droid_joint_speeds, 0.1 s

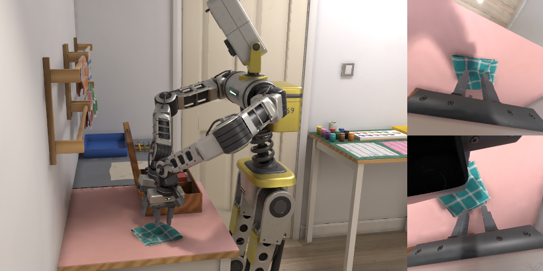R joints 78 -8 -113 71 70 -62 -9, 432 111 71, 23 6 -97, 96 15 24, 29. L joints 82 52 -117 106 78 -48 -24, 396 198 69, 6 -21 -98, 99 15 3, 29. Torso joints 486. Base. Camera 572 1535 716, -22 -94 -25, -98 22 2

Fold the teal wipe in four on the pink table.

[-0.06, 0.11, 0.00, 0.19, 0.19, 0.00, -0.33, 0.73, -0.10, -0.02, -0.07, 0.39, -0.73, -0.18, 1.01, 0.74, -0.001, 0.000, 0.000, 0.00]
